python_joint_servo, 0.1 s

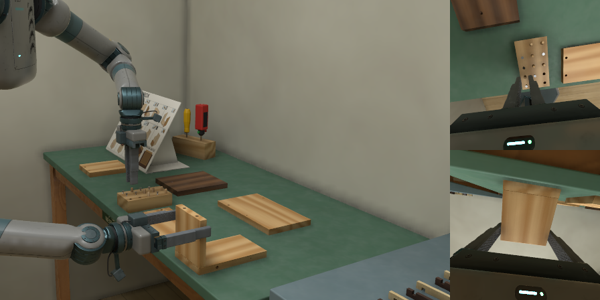R joints -14 18 -12 97 139 -19 54, 541 -168 110, 87 49 -1, -49 87 0, 119. L joints 48 57 -92 129 47 -77 107, 356 267 82, 0 0 -100, 48 -88 0, 20. Torso joints 879. Base. Camera 525 -1381 599, 7 97 -25, 100 -7 3
right.servo_j([-0.252, 0.322, -0.218, 1.692, 2.428, -0.327, 0.938])
right.gripper.move(0.119)
left.servo_j([0.830, 0.987, -1.605, 2.259, 0.824, -1.350, 1.868])
left.gripper.move(0.020)
torso.move(0.879)
base.move(0.000, 0.000, 0.000)

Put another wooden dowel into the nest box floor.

right.servo_j([-0.252, 0.324, -0.220, 1.694, 2.427, -0.325, 0.938])
right.gripper.move(0.109)
left.servo_j([0.825, 0.984, -1.607, 2.252, 0.818, -1.344, 1.868])
